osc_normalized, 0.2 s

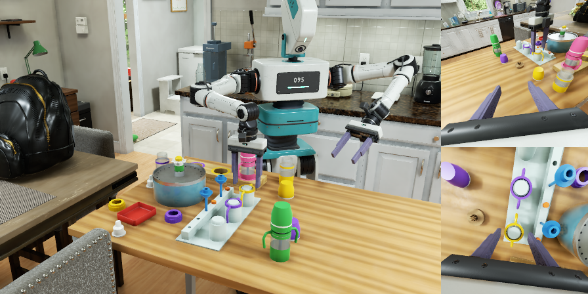R 547 -353 93, 0 0 -100, -61 -79 0, 74. L 544 28 156, 40 -75 -53, -88 -47 0, 75. Base. Camera 1866 -760 715, -92 22 -33, 23 97 0

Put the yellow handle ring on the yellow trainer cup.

[0.005, 0.005, -0.075, -0.005, 0.004, 0.000, -0.16, 0.000, 0.000, 0.000, 0.000, 0.000, 0.000, -0.17, 0.000, 0.000, 0.000]
